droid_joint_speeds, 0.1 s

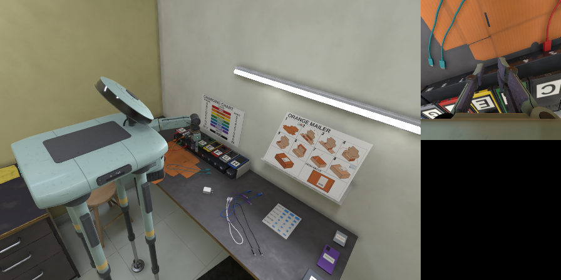R joints -73 96 84 101 -96 -91 -10, 711 183 865, 6 -1 -100, 33 94 1, 28. Torso joints 619. Base. Camera -204 -777 1808, 63 56 -55, 70 -71 8

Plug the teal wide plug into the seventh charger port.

[0.34, -0.02, 0.10, 0.36, 0.03, 0.10, -0.25, 0.77, 0.020, 0.000, 0.000, 0.00]
